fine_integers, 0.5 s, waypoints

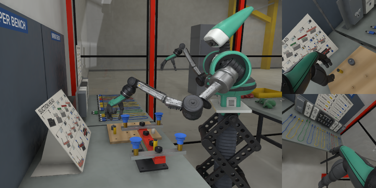R 377 -481 304, 0 0 -100, 100 0 0, 96, tips 15 -12 123, 21 106 124, 4 106 125, -13 107 122, -28 104 102. L 619 285 100, -1 0 -100, -97 -24 1, 28, tips 15 -25 124, 24 -68 125, 7 -68 125, -10 -40 66, -21 -39 60. Base. Camera 279 1348 463, 18 -96 -20, -98 -18 1
37694,-48093,30363,22130,22224,-24,9600,1497,-1205,12306,2111,10567,12423,396,10634,12532,-1253,10670,12162,-2814,10436,10223,61934,28485,10025,24723,-19340,-76,2802,1462,-2530,12433,2392,-6840,12533,653,-6823,12544,-982,-3994,6587,-2146,-3935,5954,0,0,0

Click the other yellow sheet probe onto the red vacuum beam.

37664,-48057,30385,22130,22226,-20,9600,1492,-1200,12307,2112,10562,12425,393,10631,12533,-1256,10665,12164,-2816,10434,10224,62700,27635,2053,24592,-19471,-4,2799,1476,-2527,12430,2389,-6844,12531,651,-6827,12540,-997,-4006,6514,-2086,-3867,5958,-24,9,3
